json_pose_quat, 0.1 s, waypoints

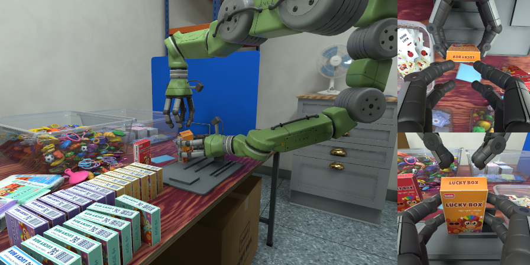R 555 -37 58, 99 1 -15, 1 -100 1, 59, tips 18 -37 146, 18 38 146, -18 37 146, -18 -37 146. L 584 -36 132, -2 0 -100, -1 100 0, 27, tips 18 22 147, 18 -22 147, -18 -21 147, -18 21 147. Base. Camera 98 622 269, 52 -83 -20, -85 -53 1
{"right": {"position": [0.555, -0.037, 0.058], "rotation": [0.001, 0.758, 0.009, 0.652], "gripper": 0.059, "thumb": [0.018, -0.037, 0.146], "index": [0.018, 0.038, 0.146], "middle": [-0.018, 0.037, 0.146], "ring": [-0.018, -0.037, 0.146]}, "left": {"position": [0.584, -0.036, 0.132], "rotation": [0.010, 0.005, -1.000, 0.000], "gripper": 0.027, "thumb": [0.018, 0.022, 0.147], "index": [0.018, -0.022, 0.147], "middle": [-0.018, -0.021, 0.147], "ring": [-0.018, 0.021, 0.147]}, "base": [0.000, 0.000, 0.000]}

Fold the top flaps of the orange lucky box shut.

{"right": {"position": [0.555, -0.037, 0.059], "rotation": [0.003, 0.760, 0.005, 0.650], "gripper": 0.045, "thumb": [0.018, -0.033, 0.146], "index": [0.018, 0.033, 0.146], "middle": [-0.018, 0.033, 0.146], "ring": [-0.018, -0.033, 0.146]}, "left": {"gripper": 0.028, "thumb": [0.018, 0.023, 0.146], "middle": [-0.018, -0.022, 0.147], "ring": [-0.018, 0.022, 0.147]}}
